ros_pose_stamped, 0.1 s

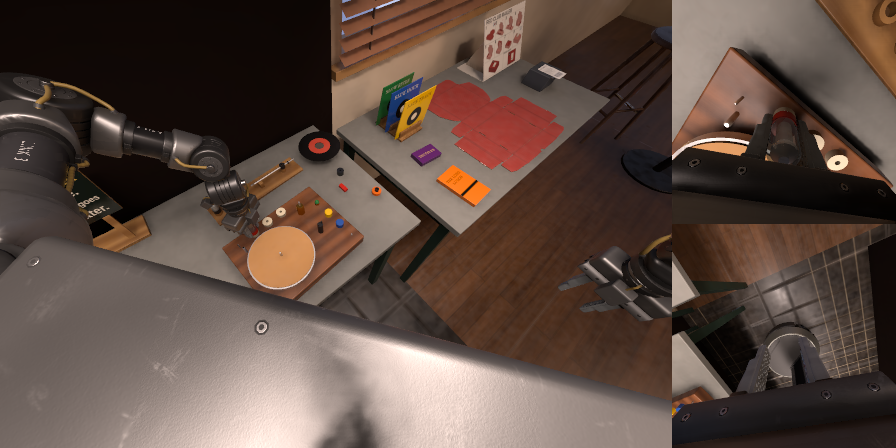R 345 -431 252, 0 1 -100, -71 -70 0, 39. L 397 362 79, 0 0 -100, 100 -8 0, 30. Base. Camera 111 15 753, 48 12 -87, 25 -97 0
right_pose: {position: {x: 0.3450, y: -0.4311, z: 0.2518}, orientation: {x: -0.923, y: 0.386, z: 0.003, w: 0.002}}
right_gripper: {position: 0.0388}
left_pose: {position: {x: 0.3968, y: 0.3620, z: 0.0790}, orientation: {x: -0.736, y: -0.677, z: 0.001, w: 0.002}}
left_gripper: {position: 0.0305}
base: {forward: 0.0000, left: 0.0000, turn_left: 0.000}

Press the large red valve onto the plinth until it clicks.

right_pose: {position: {x: 0.3469, y: -0.4301, z: 0.2517}, orientation: {x: -0.923, y: 0.385, z: 0.003, w: 0.001}}
left_pose: {position: {x: 0.3959, y: 0.3617, z: 0.0680}, orientation: {x: -0.736, y: -0.677, z: 0.003, w: 0.002}}
left_gripper: {position: 0.0004}
base: {forward: 0.0000, left: 0.0000, turn_left: -0.001}
